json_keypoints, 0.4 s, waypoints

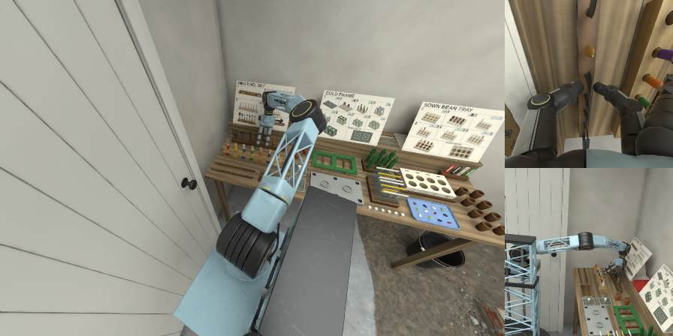R 332 -788 99, -2 11 -99, -19 98 11, 16, tips 0 -21 176, 30 125 157, 0 18 178, -30 124 157. Base. Head -63 49. Camera -25 133 873, 30 -59 -75, -89 -45 0
{"arm": {"points": [334.2, -801.0, 217.9, 335.7, -805.6, 96.7, 328.7, -770.3, 100.6], "thumb": [0.0, -21.1, 175.6], "index": [30.3, 124.8, 156.8], "middle": [0.0, 18.4, 178.0], "ring": [-30.3, 124.4, 157.1]}, "base": [0.0, 0.0, 0.000], "head": [-1.100, 0.851]}

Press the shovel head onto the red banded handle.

{"arm": {"points": [334.2, -800.4, 202.2, 335.1, -801.2, 81.4, 329.7, -774.2, 84.4], "thumb": [0.0, -17.1, 175.6], "index": [30.3, 125.2, 157.0], "middle": [0.0, 13.4, 178.0], "ring": [-30.3, 124.8, 156.8]}, "base": [-0.1, 0.0, 0.000], "head": [-1.098, 0.851]}
